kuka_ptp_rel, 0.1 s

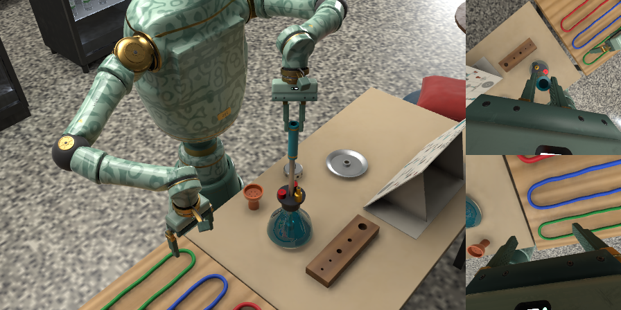R joints 51 68 -59 105 104 -101 64, 415 -390 213, 0 0 -100, 0 -100 0, 110. L joints 103 8 -85 85 117 -95 56, 493 -74 438, 22 -26 -94, -77 -64 0, 26. Torso joints 387. Base. Camera 1087 -844 1213, -55 51 -67, 72 70 -6

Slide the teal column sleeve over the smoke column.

R: PTP_REL {A1 0.03, A2 -0.08, A3 -0.01, A4 -0.08, A5 0.01, A6 -0.06, A7 0.01}
L: PTP_REL {A1 -1.29, A2 0.17, A3 -0.52, A4 0.67, A5 -1.69, A6 1.03, A7 0.01}
L: GRIP(0.0)
